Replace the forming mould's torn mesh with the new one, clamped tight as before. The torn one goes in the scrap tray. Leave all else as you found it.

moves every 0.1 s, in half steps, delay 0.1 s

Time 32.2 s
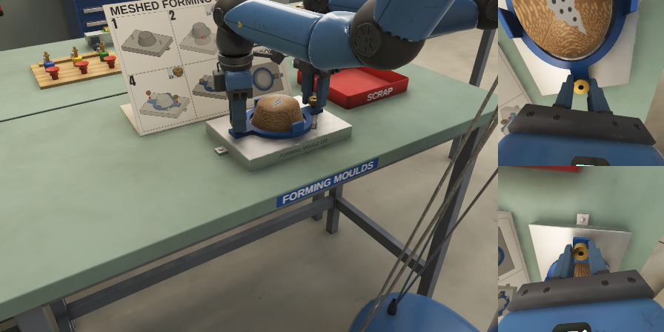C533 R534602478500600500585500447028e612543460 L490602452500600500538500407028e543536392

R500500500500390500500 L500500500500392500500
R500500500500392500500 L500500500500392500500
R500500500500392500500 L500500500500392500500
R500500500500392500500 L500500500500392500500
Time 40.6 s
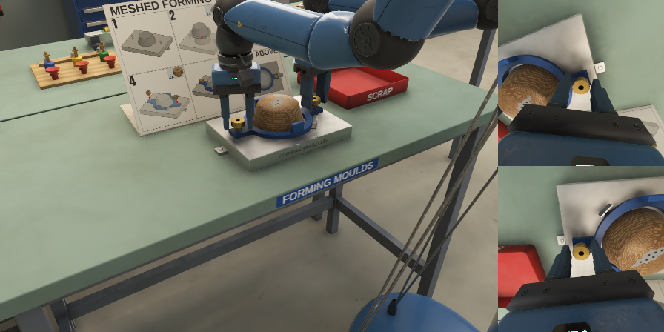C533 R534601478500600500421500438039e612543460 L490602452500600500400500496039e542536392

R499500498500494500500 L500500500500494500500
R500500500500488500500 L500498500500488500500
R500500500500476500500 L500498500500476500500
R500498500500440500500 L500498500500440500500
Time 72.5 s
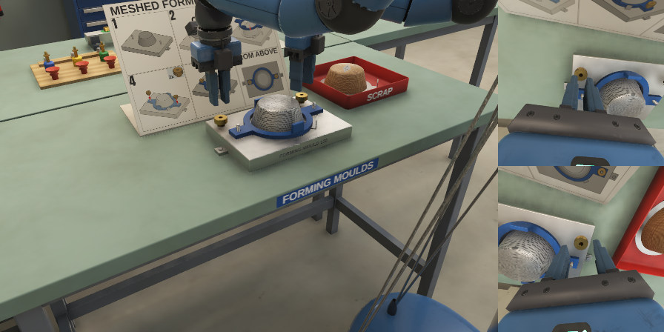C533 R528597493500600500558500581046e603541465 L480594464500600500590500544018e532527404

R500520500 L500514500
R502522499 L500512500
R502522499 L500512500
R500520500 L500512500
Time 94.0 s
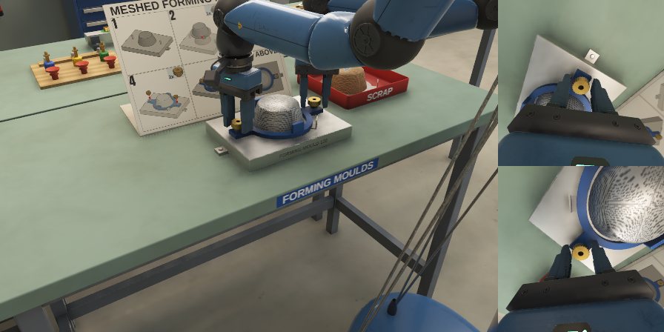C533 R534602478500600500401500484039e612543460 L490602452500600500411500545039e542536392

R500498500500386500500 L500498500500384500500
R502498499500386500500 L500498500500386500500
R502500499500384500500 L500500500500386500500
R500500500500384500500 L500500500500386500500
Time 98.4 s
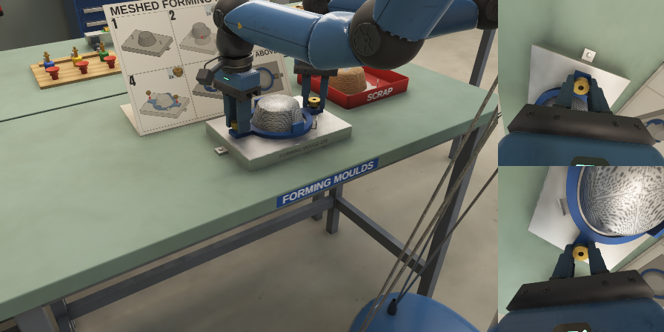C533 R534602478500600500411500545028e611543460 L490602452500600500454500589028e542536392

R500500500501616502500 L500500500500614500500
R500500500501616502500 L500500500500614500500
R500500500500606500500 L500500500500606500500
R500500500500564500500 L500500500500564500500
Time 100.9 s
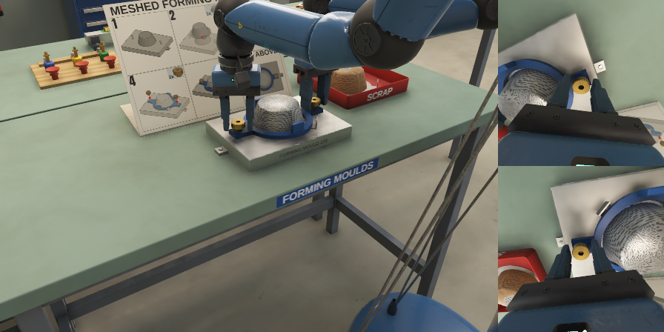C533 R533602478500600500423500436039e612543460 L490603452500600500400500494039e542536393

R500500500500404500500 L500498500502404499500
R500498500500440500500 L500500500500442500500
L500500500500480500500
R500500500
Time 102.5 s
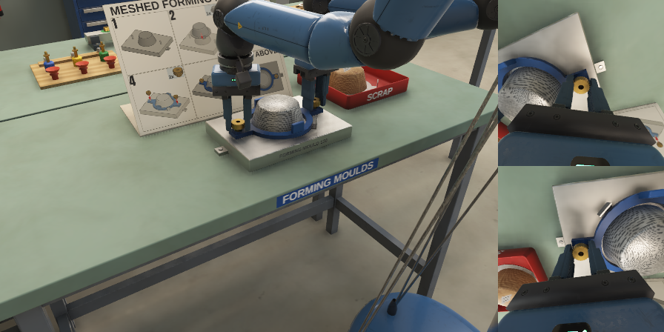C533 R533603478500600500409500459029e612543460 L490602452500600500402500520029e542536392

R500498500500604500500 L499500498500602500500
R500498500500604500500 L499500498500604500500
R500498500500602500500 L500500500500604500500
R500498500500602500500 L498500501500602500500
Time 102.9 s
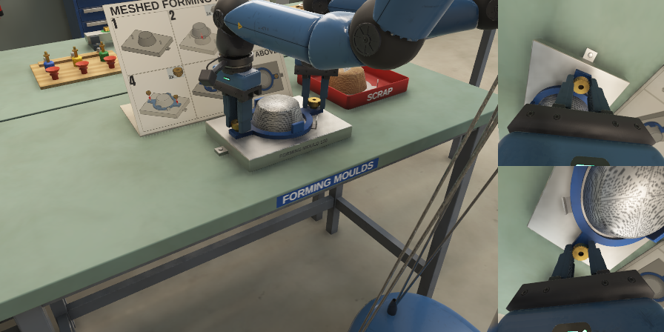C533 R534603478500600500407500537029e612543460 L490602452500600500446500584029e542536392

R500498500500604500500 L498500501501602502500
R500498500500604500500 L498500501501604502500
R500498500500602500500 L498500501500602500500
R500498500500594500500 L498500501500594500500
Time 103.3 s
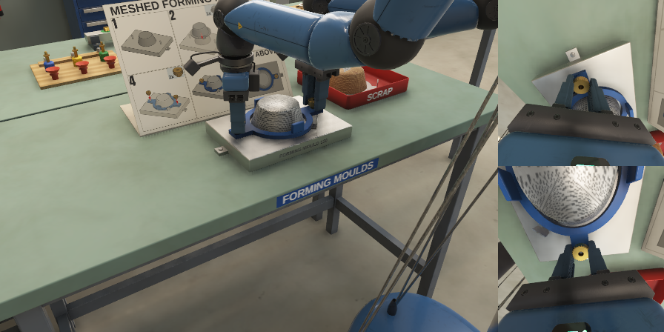C533 R534603478500600500461500592029e612543460 L490602452500600500523500597029e542535393

R500498500500558500500 L498500501501558502500
R500498500500520500500 L498500501501520502500
L498500501500504500500
hold
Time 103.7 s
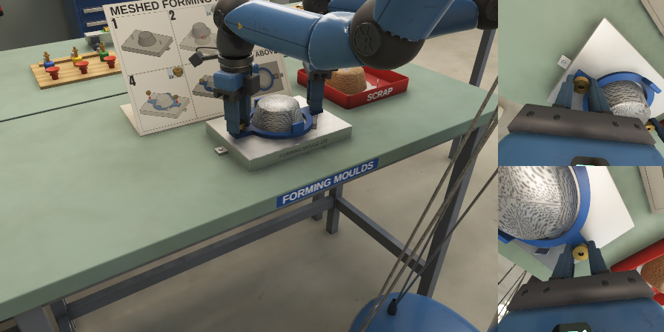C533 R534603478500600500496500600029e612543460 L490603452500600500556500583029e542536392

hold
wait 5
R500496500500498500510 L498500501500496500510
R500496500500496500500 L498500501500494500500
R500496500500488500500 L498500501500488500500
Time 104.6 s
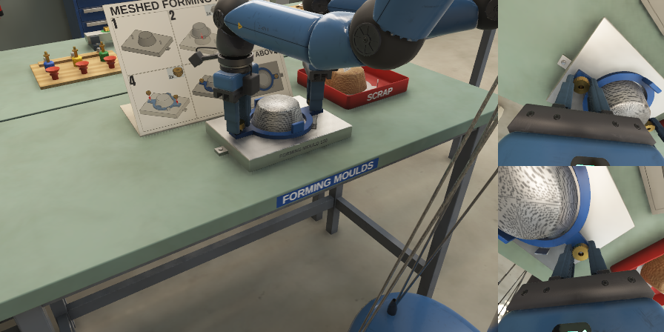C533 R534603478500600500495500600031e612543460 L490603452500600500555500584029e542536393

R500500500500476500500 L498500501501474502500
R500502500500442500500 L500500500500440500500
R500500500500408500500 L502500499500408500500
R500498500500394500500 L500500500500394500500
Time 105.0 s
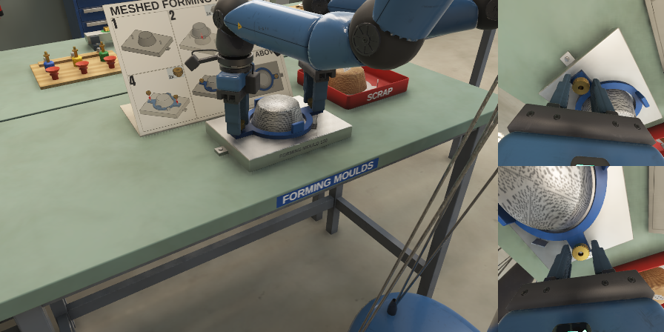C533 R533602478500600500453500588039e612543460 L490603452500600500513500599039e542536393

R500498500500392500500 L500500500500392500500
R500500500500392500500 L500498500500392500500
R500500500500392500500 L502498499500392500500
R502500499500390500500 L502500499500390500500
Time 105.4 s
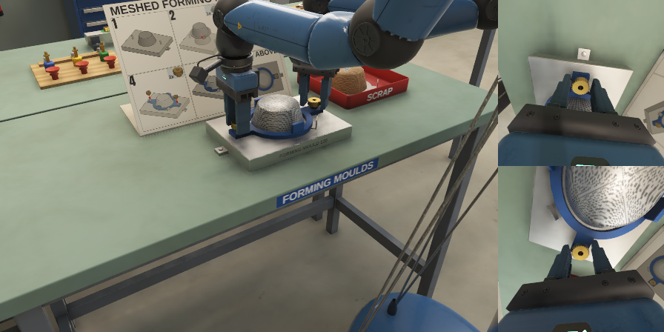C533 R533602478500600500403500524039e612543460 L490602452500600500435500576039e542536392

R502500499500392500500 L500500500500392500500
R500500500500392500500 L500500500500392500500
R500500500500392500500 L500498500500392500500
R500498500500392500500 L500498500500392500500
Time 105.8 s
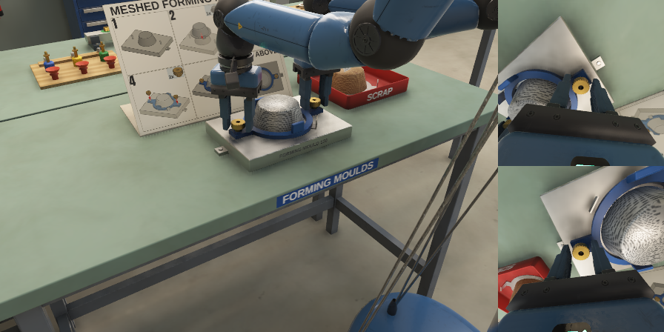C533 R533602478500600500417500444039e612543460 L490603452500600500400500503039e542536392

R500498500502392499500 L500500500500392500500
R500500500502392499500 L500500500500392500500
R499500498499390498500 L500500500500390500500
R499500498499392498500 L500500500500390500500
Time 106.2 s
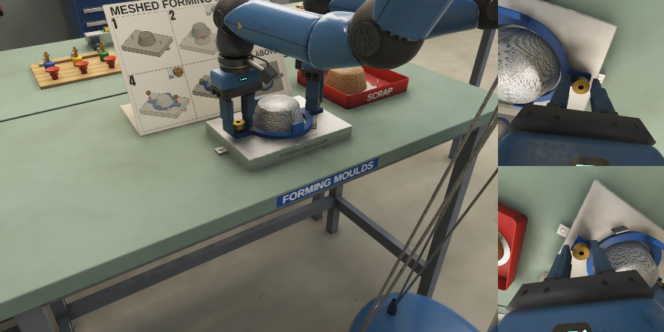C533 R533602478500600500476500403039e612543460 L490603452500600500424500435039e542535393

R500500500500400500500 L500500500500400500500
R500500500500438500500 L500498500502440499500
R502498499500478500500 L502498499502480499500
L502500499500496500500
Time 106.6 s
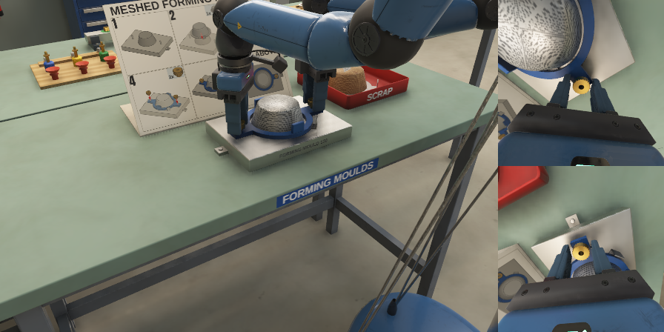C533 R533602478500600500535500406039e612543460 L490603452500600500473500404039e542536392

hold
R500500500
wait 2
R500500500
hold
R500500500
hold
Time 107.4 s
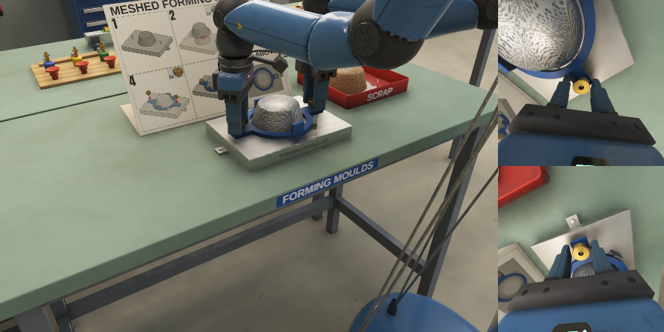C533 R533603478500600500535500406039e612543460 L490603452500600500473500404039e542536393

hold
R500500500500502500461 L500500500500502500461
R500500500500506500500 L500500500500506500500
R500500500500512500500 L500498500500512500500
R500500500500524500500 L500498500500524500500
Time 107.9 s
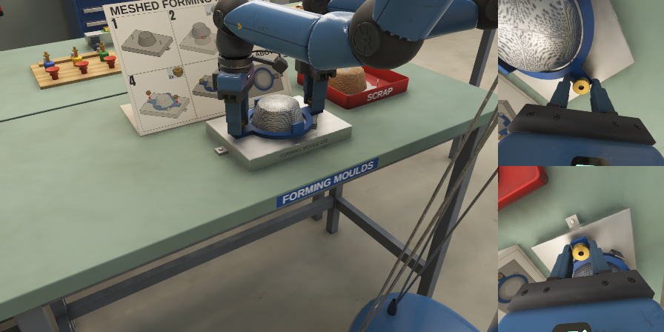C533 R533603478500600500530500405028e611543460 L490603452500600500469500405029e542535393

R500500500500558500500 L500498500500558500500
R500500500500592500500 L500498500500592500500
R500500500500606500500 L500498500500606500500
R500498500500608500500 L500498500500608500500
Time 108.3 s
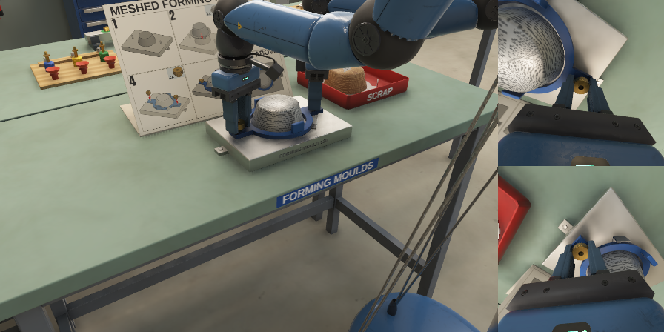C533 R533603478500600500469500405028e611543460 L490603452500600500419500441028e542536393

R500498500500608500500 L500498500500608500500
R500500500500608500500 L500498500500608500500
R500498500500608500500 L500498500500608500500
R500498500500610500500 L500498500500610500500
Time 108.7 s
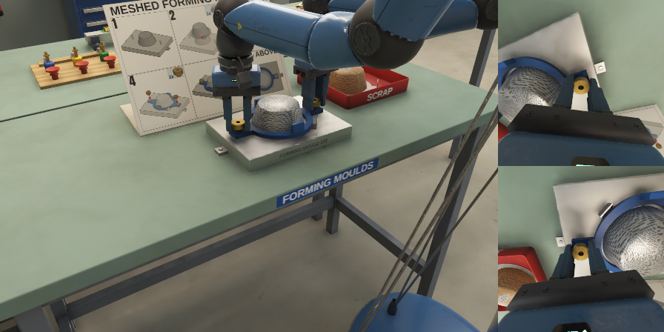C533 R533603478500600500409500458028e612543460 L490603452500600500402500520028e542536393

R500498500500610500500 L500498500500610500500
R500498500500610500500 L500498500500610500500
R500498500500610500500 L500498500500610500500
R499498498500610500500 L500498500500608500500
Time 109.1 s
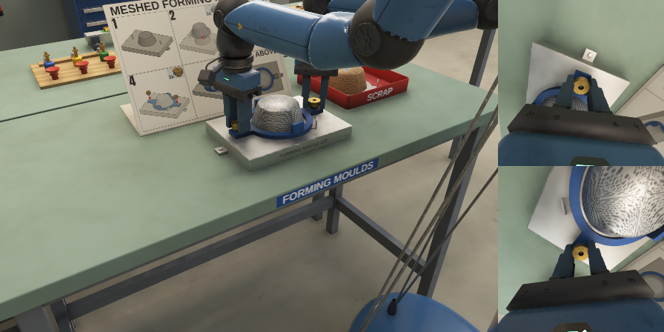C533 R534603478500600500405500530028e612543460 L490603452500600500440500580028e542536392

R499498498500604500500 L500498500500602500500
R500498500500598500500 L500498500500598500500
R500498500500590500500 L500498500500588500500
R500500500500578500500 L500498500500578500500
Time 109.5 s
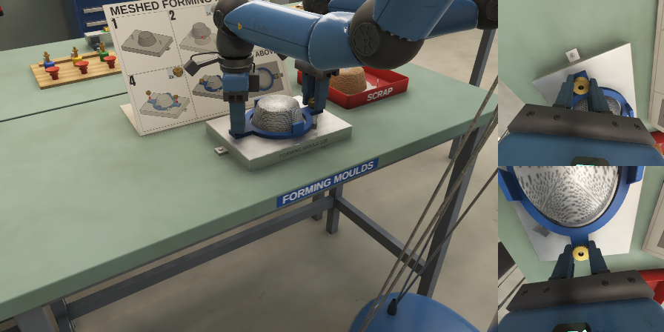C533 R533603478500600500451500587029e612543460 L490603452500600500511500599028e542536392

R500500500500566500500 L500498500500568500500
R500500500500556500500 L500498500500556500500
R502500499500534500500 L500500500500534500500
hold
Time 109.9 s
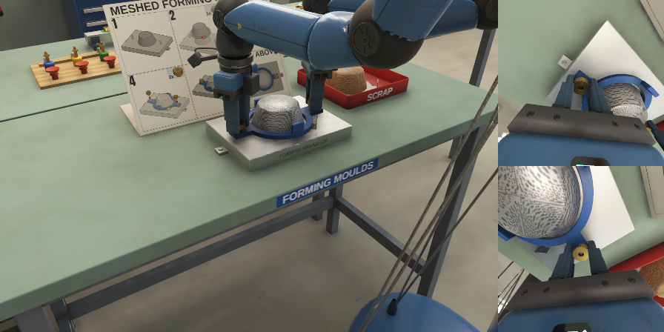C533 R533603478500600500494500600029e612542460 L490603452500600500554500584029e542535393

hold
hold
hold
R502500499500502500521 L502500499500500500522
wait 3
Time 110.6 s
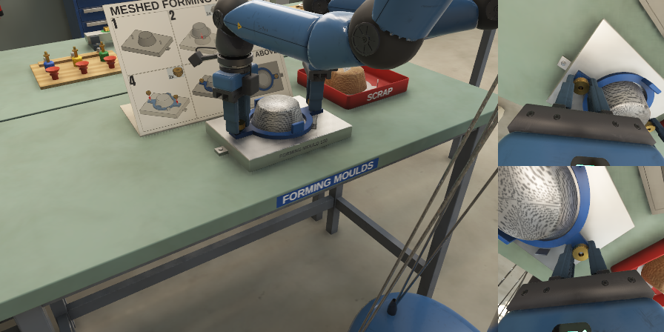C533 R533603478500600500496500600029e612543460 L490603452500600500556500583031e542535393

hold
L500498500
hold
hold
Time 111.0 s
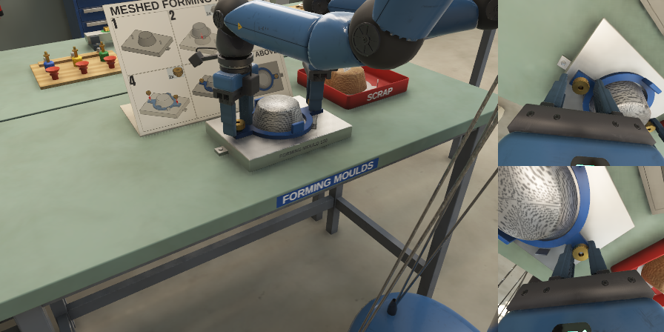C533 R533603478500600500497500600037e612543460 L490603452500600500556500583050e542535393

hold
hold
R498490501 L500492500
R498476501 L500476500
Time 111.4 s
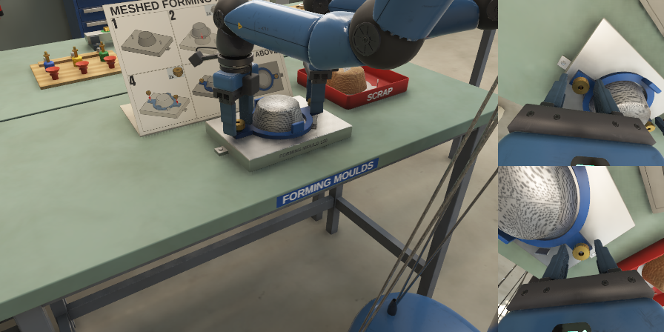C533 R534603478500600500497500600050e612543460 L490602452500600500556500583050e542535393

R503458501500496500500 L499458496500498500500
R511444501500492500500 L495444491500494500500
R528444502502482499500 L487444479500482500500
R550454505502466499500 L473454460500464500500
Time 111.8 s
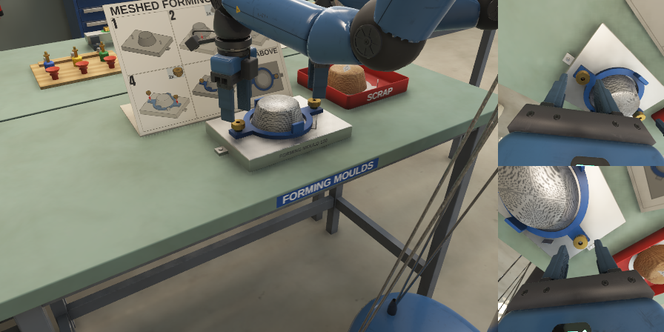C533 R536591478499600500489500599050e614543460 L488591450500600500550500587050e542536391

R563470507499456498500 L465472448500454500500
R567488506499452498500 L463488445500452500500
R561498506500456500500 L465496448499456498500
R552498506500462500500 L469498457500464500500
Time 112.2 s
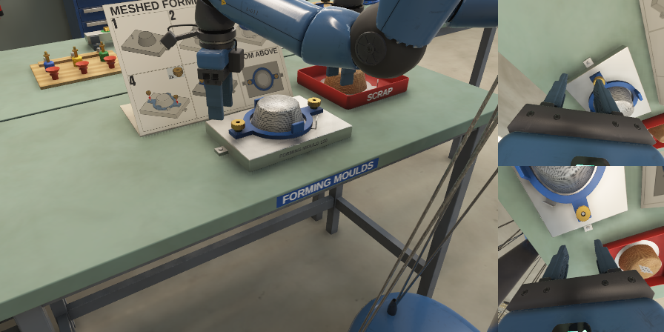C533 R550587480499600500456500590050e626543457 L480587438500600500516500599050e541537387

R542498506499470498500 L477498467498472501500
R530500503499478498500 L482498476498478501500
R518500503502488499500 L487498485500486500500
R507500502502496499500
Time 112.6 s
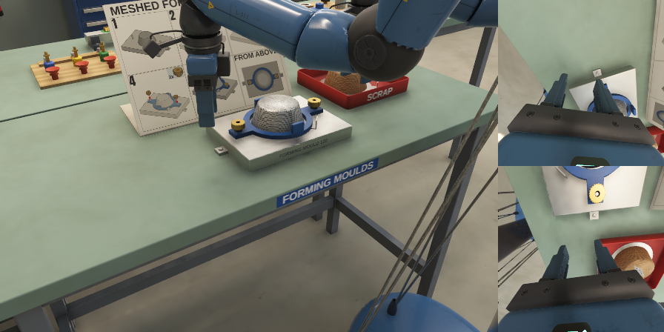C533 R557587481500600500441500581050e631542455 L476587433500600500500500600050e540537385

R502500499 L499500498
hold
hold
hold
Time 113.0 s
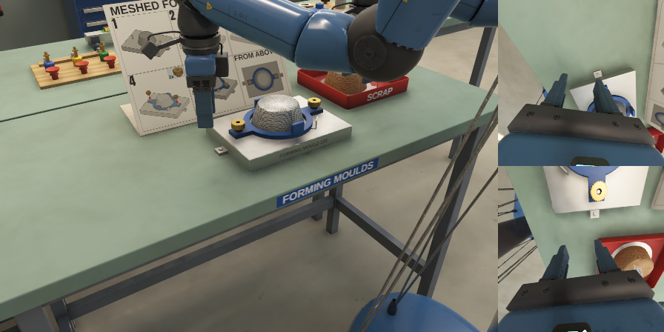C533 R558587481500600500441500581050e632542454 L476587432500600500499500600050e540537385

hold
hold
hold
hold
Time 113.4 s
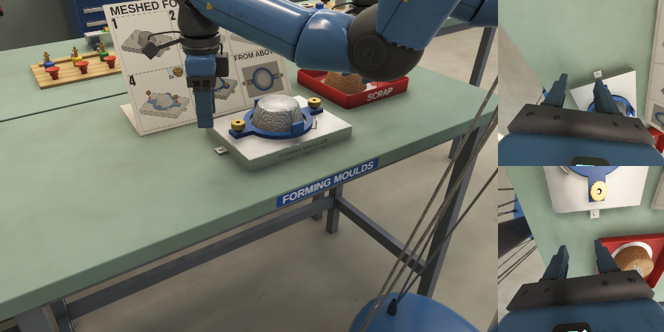C533 R558587481500600500441500581050e632542454 L476587432500600500499500600050e540537385

done
